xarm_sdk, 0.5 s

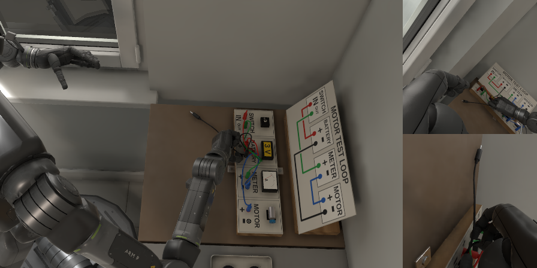R 557 -272 39, 72 -33 -61, 40 92 -2, 13, tips 18 27 107, 18 67 108, 6 44 74, -10 40 66, -21 39 60. L 309 165 190, 7 -99 -15, -100 -7 -6, 96, tips 15 12 123, 21 -106 124, 4 -106 125, -13 -107 122, -28 -104 102. Base. Camera -4 -612 1202, 38 34 -86, 73 -68 6
right.set_servo_cartesian([556.5, -271.5, 38.7, -177.7, 52.2, 158.4])
right.set_gripper_position(113)
right.move_thumb(17.6, 27.4, 106.8)
right.move_index(17.7, 66.6, 107.8)
right.move_middle(6.5, 43.6, 74.0)
right.move_ring(-10.0, 40.2, 66.3)
right.move_little(-21.0, 38.9, 59.8)
left.set_servo_cartesian([309.2, 165.2, 190.4, -157.7, -80.7, -108.2])
left.set_gripper_position(850)
left.move_thumb(15.0, 12.0, 123.1)
left.move_index(21.1, -105.7, 124.2)
left.move_middle(4.0, -106.2, 125.3)
left.move_ring(-12.5, -106.9, 121.5)
left.move_little(-28.1, -104.4, 102.2)
base.move(0.0, 0.0, 0.0)

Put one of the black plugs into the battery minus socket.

right.set_servo_cartesian([562.4, -288.2, 60.1, -189.2, 54.0, 149.1])
right.set_gripper_position(112)
right.move_thumb(17.6, 27.0, 106.0)
right.move_index(17.7, 66.5, 107.8)
right.move_middle(6.5, 43.6, 74.1)
right.move_ring(-10.0, 40.3, 66.3)
right.move_little(-20.7, 38.8, 59.9)
left.set_servo_cartesian([309.1, 165.0, 190.4, -157.7, -80.8, -108.2])
